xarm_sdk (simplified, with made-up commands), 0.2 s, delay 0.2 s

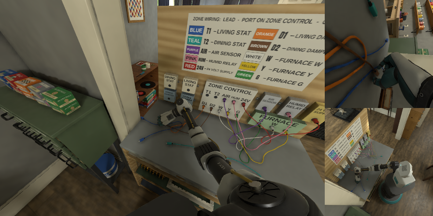R 585 -266 864, 64 25 -73, -37 93 0, 17, tips 15 24 124, 15 69 126, 7 43 74, -10 41 66, -22 39 60. Base. Head -25 39. Camera 82 -40 1474, 69 -32 -65, -42 -91 1
arm.set_servo_cartesian([584.8, -265.6, 864.0, -179.8, 43.2, -158.5])
arm.set_gripper_position(150)
arm.move_thumb(15.4, 24.2, 124.4)
arm.move_index(15.0, 68.9, 125.6)
arm.move_middle(6.7, 43.4, 73.6)
arm.move_ring(-9.7, 40.8, 65.6)
arm.move_little(-21.6, 39.2, 60.1)
base.move(0.0, 0.0, 0.0)
head.move(-24.8, 39.0)

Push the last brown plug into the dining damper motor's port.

arm.set_servo_cartesian([585.6, -265.3, 861.0, -179.6, 43.0, -158.5])
arm.set_gripper_position(60)
arm.move_thumb(15.1, 30.8, 124.4)
arm.move_index(15.8, 60.2, 125.9)
arm.move_middle(6.7, 43.5, 73.8)
arm.move_ring(-9.7, 40.8, 65.8)
arm.move_little(-21.5, 39.3, 60.0)
base.move(-0.1, -0.1, 0.0)
